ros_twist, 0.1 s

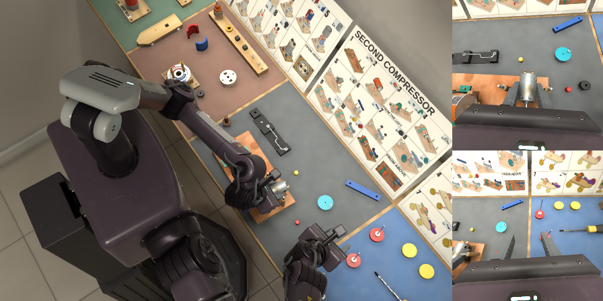R 430 -276 147, 63 11 -77, 17 -98 0, 55. L 383 -58 57, 57 8 -81, -1 -99 -10, 35. Base. Camera 99 -461 1516, 14 37 -92, 87 -49 -7

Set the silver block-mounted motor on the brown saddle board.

right_twist: {linear: {x: 0.000, y: 0.000, z: 0.000}, angular: {x: 0.00, y: 0.00, z: 0.00}}
right_gripper: {position: 0.055}
left_twist: {linear: {x: 0.000, y: 0.000, z: 0.000}, angular: {x: 0.00, y: 0.00, z: 0.00}}
left_gripper: {position: 0.000}
cmd_vel: {linear: {x: 0.000, y: 0.000}, angular: {z: 0.00}}
